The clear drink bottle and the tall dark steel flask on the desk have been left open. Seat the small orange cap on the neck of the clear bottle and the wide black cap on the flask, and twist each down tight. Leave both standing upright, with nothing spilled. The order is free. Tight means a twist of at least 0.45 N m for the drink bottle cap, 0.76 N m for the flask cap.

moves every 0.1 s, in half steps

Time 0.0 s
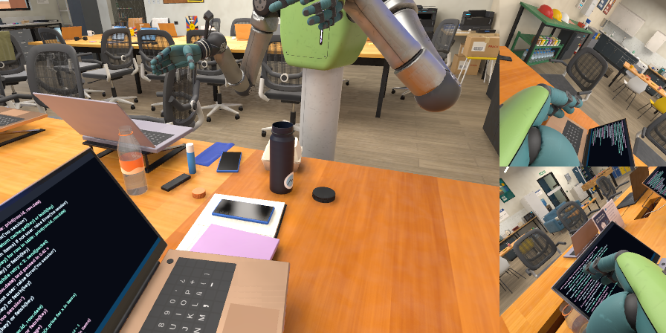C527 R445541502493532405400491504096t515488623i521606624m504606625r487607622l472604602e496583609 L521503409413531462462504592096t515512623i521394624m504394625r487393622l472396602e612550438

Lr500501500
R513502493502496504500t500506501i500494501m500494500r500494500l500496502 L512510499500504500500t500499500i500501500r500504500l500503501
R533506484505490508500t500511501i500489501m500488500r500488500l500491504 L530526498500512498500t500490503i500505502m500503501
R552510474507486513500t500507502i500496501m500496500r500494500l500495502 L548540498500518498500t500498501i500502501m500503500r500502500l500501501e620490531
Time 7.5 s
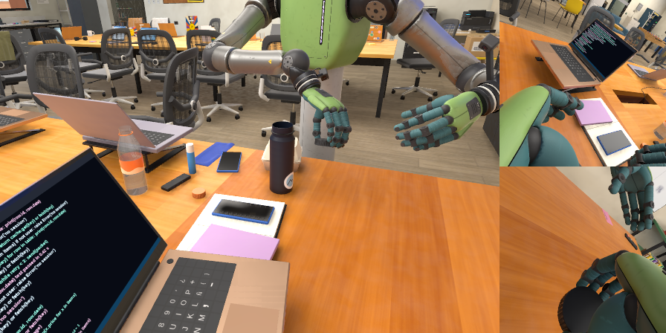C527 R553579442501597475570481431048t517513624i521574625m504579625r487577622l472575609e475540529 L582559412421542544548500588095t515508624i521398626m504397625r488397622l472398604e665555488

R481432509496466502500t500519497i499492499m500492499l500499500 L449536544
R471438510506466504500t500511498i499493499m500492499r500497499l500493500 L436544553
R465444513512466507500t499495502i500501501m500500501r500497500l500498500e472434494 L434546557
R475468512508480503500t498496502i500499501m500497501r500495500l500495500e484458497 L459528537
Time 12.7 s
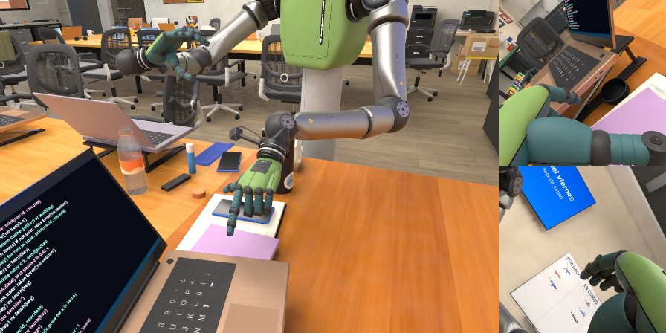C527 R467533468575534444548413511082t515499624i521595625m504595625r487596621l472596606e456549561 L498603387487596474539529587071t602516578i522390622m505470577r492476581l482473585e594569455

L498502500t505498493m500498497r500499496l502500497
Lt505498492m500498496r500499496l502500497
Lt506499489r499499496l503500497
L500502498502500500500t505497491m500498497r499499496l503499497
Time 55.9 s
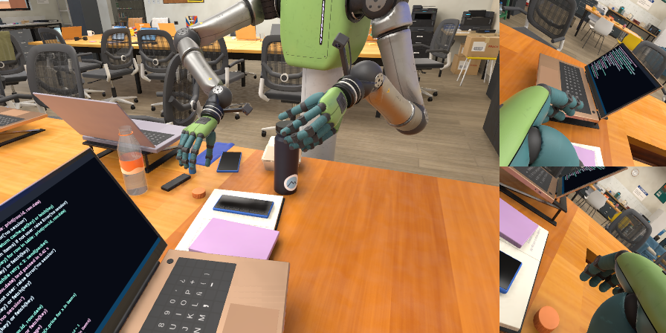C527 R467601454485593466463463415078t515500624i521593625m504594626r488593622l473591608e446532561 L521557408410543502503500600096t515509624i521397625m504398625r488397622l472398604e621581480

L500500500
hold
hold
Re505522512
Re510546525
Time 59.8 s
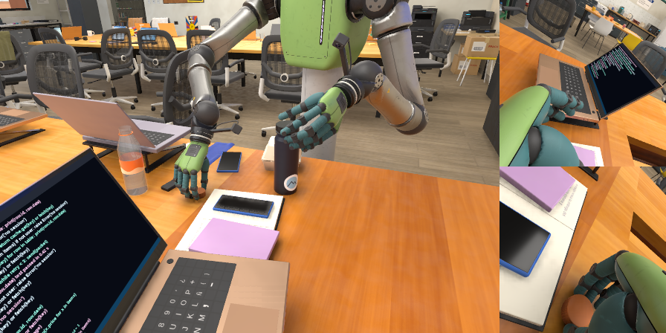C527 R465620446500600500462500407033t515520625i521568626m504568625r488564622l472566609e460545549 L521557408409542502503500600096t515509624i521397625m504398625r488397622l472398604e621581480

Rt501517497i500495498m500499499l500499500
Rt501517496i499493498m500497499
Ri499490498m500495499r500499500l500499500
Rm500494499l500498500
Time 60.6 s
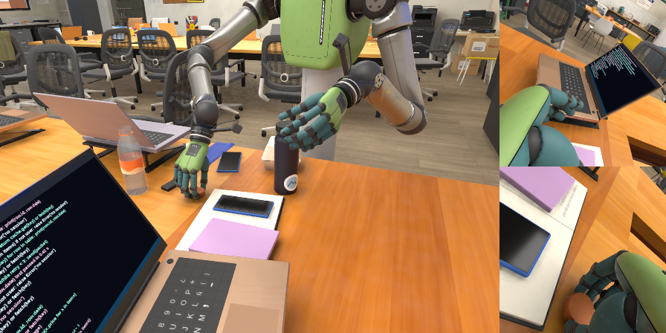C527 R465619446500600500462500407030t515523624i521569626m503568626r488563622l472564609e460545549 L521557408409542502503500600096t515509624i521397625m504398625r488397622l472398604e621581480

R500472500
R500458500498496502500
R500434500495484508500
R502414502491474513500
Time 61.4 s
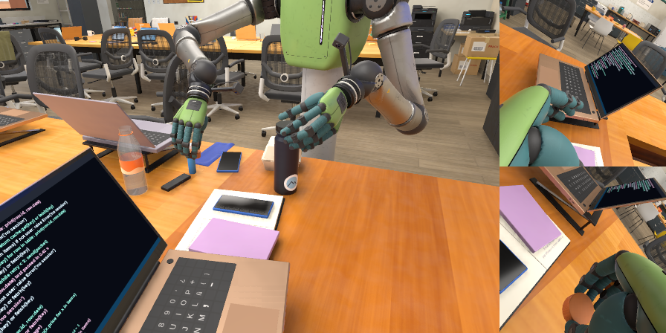C527 R465586446485598486494485401030t515523624i521569626m503568626r488563622l472564609e447529556 L521557408409542502503500600096t515509624i521397625m504398625r488397622l472398604e621581480

R497410512489468515500e470448530 L479502515
R494410524489468517500e469444542 L456506527
R489420539489470517500e468446556 L433508539
R484426551489468515500e469444568 L416510550500502500500
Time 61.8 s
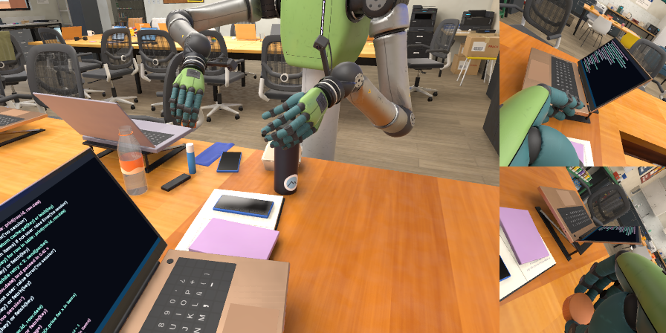C527 R463567453477593472520477405030t515523624i521569626m503568626r488563622l472564609e440517566 L509559415409542503503500600096t515509624i521397625m504398625r488397622l472398604e613584483

R480434561497468512500 L412512556e430516529
R477438567505466508500 L410512558e445508512
R475442572512466505500 L408510557e461498489
R473450572514466503500 L412510554e468492474
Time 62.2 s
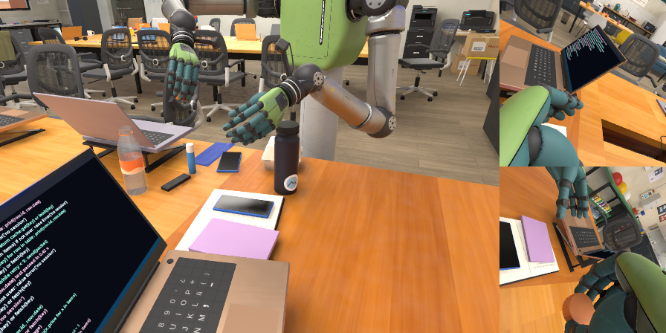C527 R458554467478593470545482412030t515523624i521569626m503568626r488563622l472564609e436501581 L489561428409542503503500600096t515509624i521397625m504398625r488397622l472398604e601586486

R473454574516466503500 L412512554500502500500e466490469
R472454578516464503500 L410512556e458486467
R474454578516464501500 L410512556e454484467
R474456576516464501500 L410514556e448480466
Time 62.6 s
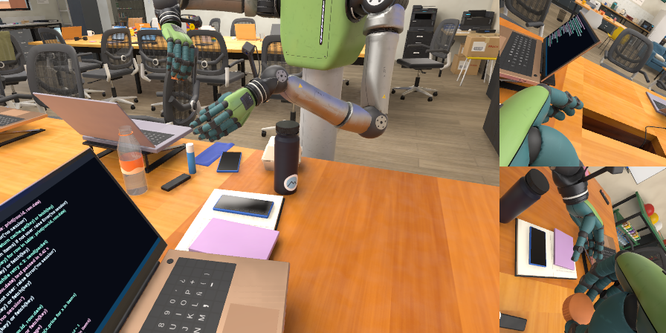C527 R453544485482595475567493426030t515523624i521569626m503568626r488563622l472564609e435495594 L469564440409542504504500600096t515509624i521397625m504398625r488397622l472398604e591583479

R475460568514468503500 L412520554500502500500e446478466
R478466557512474503500 L416526552e446476468
R485474543510480501500t500514497m501494498 L420540548e448476476
R490484529508486501500 L429556543e452488501
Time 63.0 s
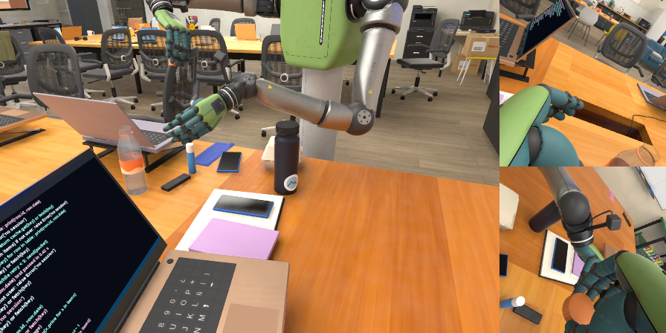C527 R449538496484596478579499439030t515523624i521569626m504568626r488563622l472564609e436494601 L451571452409542504505500600096t515509624i521397625m504398625r488397622l472398604e579578473

R493492516 L450576526500502500500e470502522
L471586510e488510527
L472578502e482506525
L462560503e468498524
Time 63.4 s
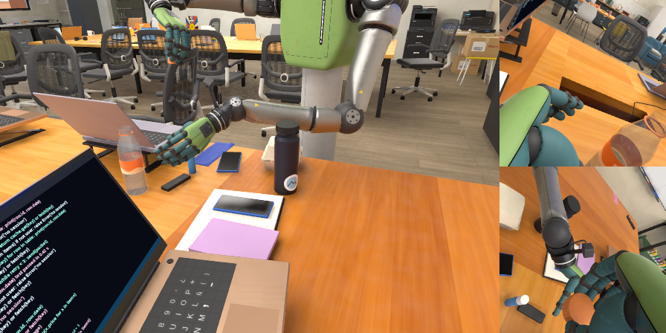C527 R448537497484597479580500440030t515523624i521568626m504568625r488563622l472564609e436494602 L443588454409542505506500600096t515509624i521397625m504398625r488397622l472398604e574578478

L462542501
L472526500
L486510501
hold
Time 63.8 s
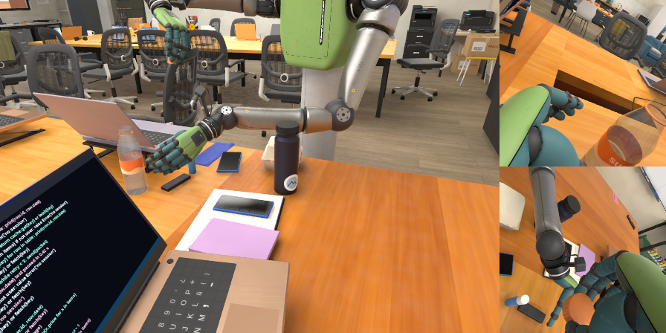C527 R448537497484597480580500440030t515523624i521568626m504568625r488563622l472564609e436494602 L437592455409542505506500600096t515509624i521397625m504398625r488397622l472398604e568577481

hold
hold
L486506499t500496500i500505500m500504500r500504500l500502501
Rt502515497 L468510502t500495501i500503501m500501500l500503502
L450510504t500499500i500501500m500502500r500501500l500499500e450472492
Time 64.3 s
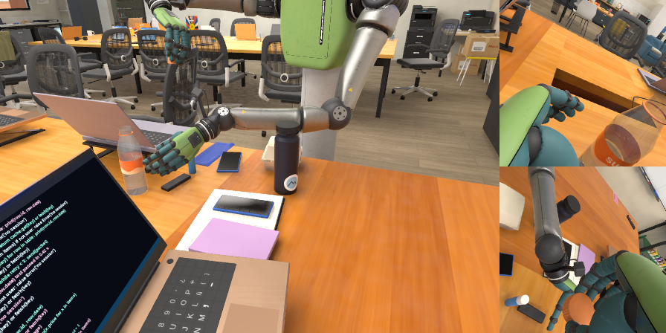C527 R448537497484597480580500440030t515523624i521568626m504568625r488563622l472564609e436494602 L434594455409542505506500600089t515505625i521401626m504400625r488401622l472400605e564576482

L439512506t500498500i500501500m500501500r500501500l500502501e439458480
L438512501t500492501i500506500m500503500e431450483
L438510503t499499500i500498499m500502500e428446491
L446508502e436450497
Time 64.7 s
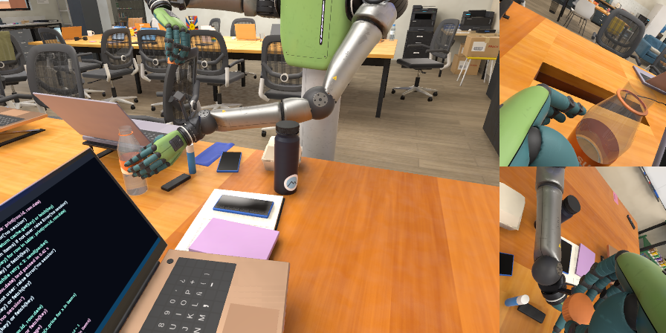C527 R448537497484597480580500440030t515523624i521568626m504568625r488563622l472564609e436494602 L420596456409542505506500600080t515500625i521407628m504402625r488401622l472401605e550566479

L458506501e446456504
L470504500e461466507
L482502501e475478506
Le490490501
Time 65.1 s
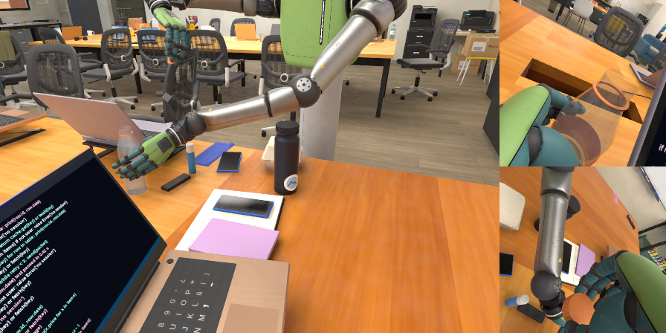C527 R448537497484597480580500440030t515523624i521568626m504568625r488563622l472564609e436494602 L413597456409542505506500600085t515504625i521405627m504402625r488401622l472402605e540558480

L498500500t500496500i500494498m500501500
Lt500489501i500497499m500503500
Lt501484501i500501500m500505500
Lm500505500r500504500l500503502
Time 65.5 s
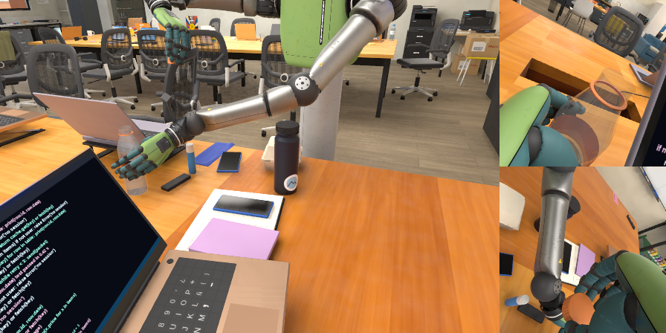C527 R448537497484597480580500440030t515523624i521568626m504568625r488563622l472564609e436494602 L413597456409542505506500600073t515494626i520406627m504405625r488401622l472402605e540558480

Lt500506499i501492498m500501500r500501500l500499500
Lt499505499i501487497m500505500r500506500l500503501
Lt499508499m500510500r500510500l500506502
Lt500504499m500512500r500512500l500512503e499494492
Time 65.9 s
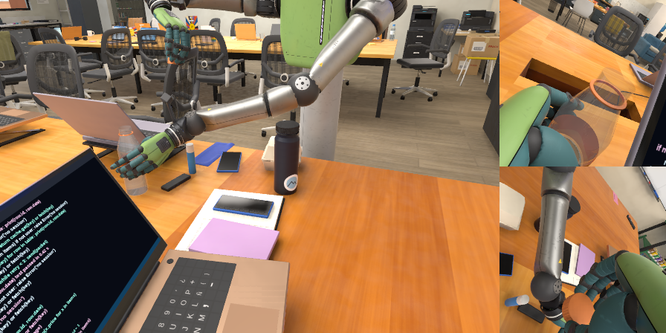C527 R448537497484597480580500440030t515523624i521568626m504568625r488563622l472564609e436494602 L413597456409542505506500600076t515496625i521397625m504412625r488408622l473408608e540558480

L500500498498500500500m500512500r500512500l500513501
Lm500512500r500512500
Lt500491501i500507502m500501500r500498500l499494498e499492492
Lt501477499i499514503m500501499r500495500l499492499
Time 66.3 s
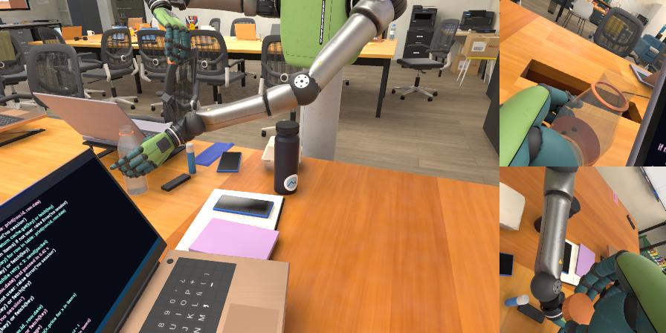C527 R448537497484597480580500440030t515523624i521568626m504568625r488563622l472564609e436494602 L413597456409542505506501600071t515498624i521397625m504425625r488421622l473419610e540556478

L500500500498502500500t502465496i499521503m500504498r500495500l500495500e499492492
Lt502470494i499518500m500508498r500501500l500502500e499492492
Lt501477494i500516498m500514497r500505500l500502500
Lm500516497r500508500e496492494
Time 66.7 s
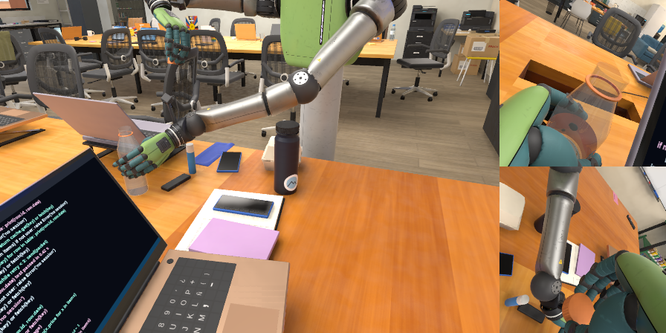C527 R448537497484597480580500440030t515523624i521568626m504568625r488563622l472564609e436494602 L413597456410542505507502600041t517477623i520417627m504423625r488416622l473415609e539555477

Lt500478493i501508498m500520495r500509500l500501500
L500500500498500500500t501474493i500507499m501523495r500504499
Lt500474492r500504499
Lt500475493i500503500r500504499l500501500
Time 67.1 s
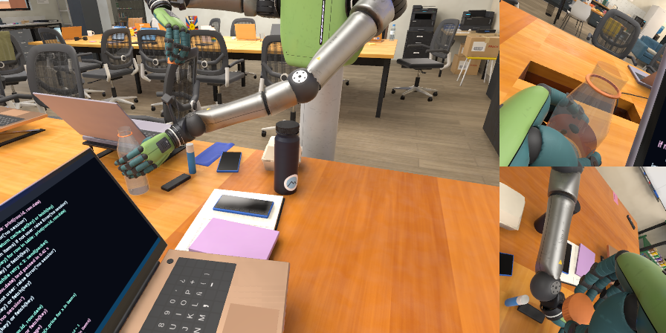C527 R448537497484597480580500440030t515523624i521568626m504568625r488563622l472564609e436494602 L413597456410542505507503600034t517475623i520425625m504427627r487420622l473416609e539554476

L500498500502500500500t499479494i501501500m500516495
Lt498484496i501498500m500514496r501503500
Lt498487497i501496500m500513496
L500500500t498489498r501502500
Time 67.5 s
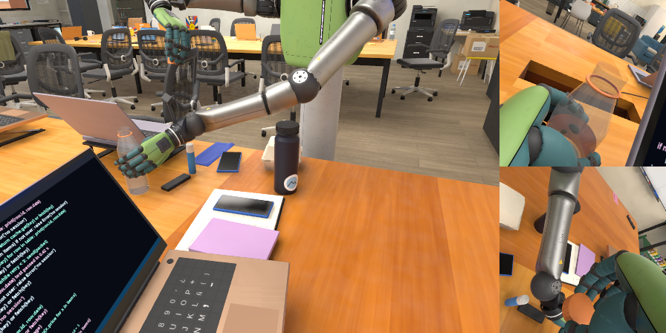C527 R448537497484597480580500440030t515523624i521568626m504568625r488563622l472564609e436494602 L413597456409542505507502600035t516475623i521422625m504427627r487420622l473417609e539554476

L500500500502500500500t498490498m501515495
Lt498488497i500501500m501516494
Lt499486497i500502500m501517494
Lt499484496i499506499l500501500
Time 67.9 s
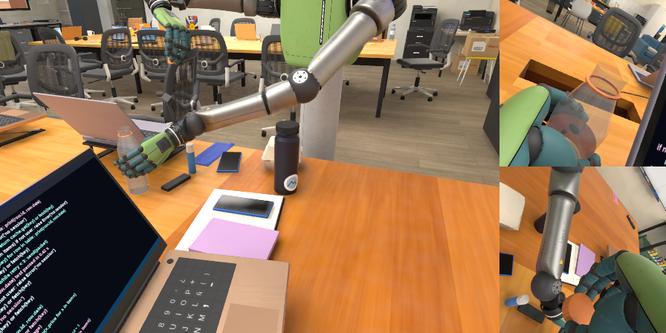C527 R448537497484597480580500440030t515523624i521568626m504568625r488563622l472564609e436494602 L413597456409542506507501600036t515476623i521421625m504428627r488420622l473417609e539554476

L500500500502498500500t500483496
hold
Lt499484496i500500501
Lt499485497
